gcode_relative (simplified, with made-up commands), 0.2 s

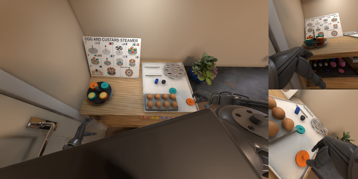R 250 -488 62, 0 0 -100, 99 -10 0, 17, tips 13 19 105, 12 60 106, 5 36 62, -8 34 55, -18 33 50. L 264 216 9, 27 -57 -78, -96 -9 -27, 81, tips 13 10 103, 18 -89 104, 3 -90 105, -11 -90 102, -24 -88 86. Base. Head -15 60. Camera 114 -18 630, 48 -13 -87, -26 -97 0

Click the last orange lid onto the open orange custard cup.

T1 G91 G1 X-1.1 Y0.5 Z-7.7 A0.0 B0.0 C0.0 S16.3
